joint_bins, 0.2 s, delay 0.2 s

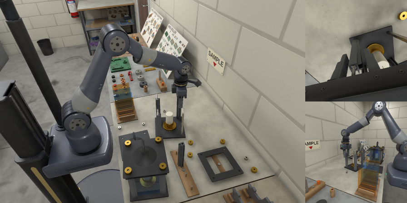R joints -8 42 75 0 63 21, 561 72 980, 0 0 -100, -23 -97 0, 39. Torso joints 535. Base. Camera 257 -685 1652, 16 76 -63, 97 -24 -5

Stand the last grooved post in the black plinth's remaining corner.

128 122 123 128 138 128 90 128 128 128 128
